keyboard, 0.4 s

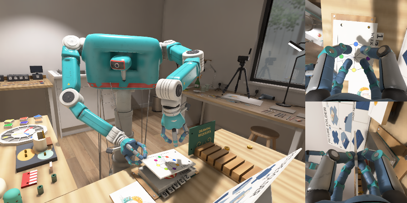R -19 404 561, 65 4 -76, 46 78 43, 5, tips 0 -9 120, 9 0 120, 0 9 120, -10 0 120. L 103 322 574, 20 96 17, 98 -19 -7, 25, tips 0 19 123, 19 0 123, 0 -19 123, -19 0 123. Base. Camera 477, 1 29 96, 100 -5 0

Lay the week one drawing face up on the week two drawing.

R> a1 f11 x5
